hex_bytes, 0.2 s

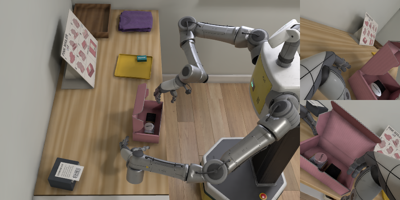R 125 1396 1185, -1 100 0, -100 -1 9, 55, tips 13 15 134, 25 86 135, 7 86 135, -12 86 131. L -23 1449 949, 47 41 78, 88 -16 -45, 103, tips 9 8 134, 25 -111 135, 6 -111 135, -12 -111 132. Base. Camera 2292, 2 76 65, 100 -3 0

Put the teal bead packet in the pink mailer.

5547FC8037F67FB7FD77C800800800800800800800800800800800800800800800800800800035800800800800800800800800800800800800800800800
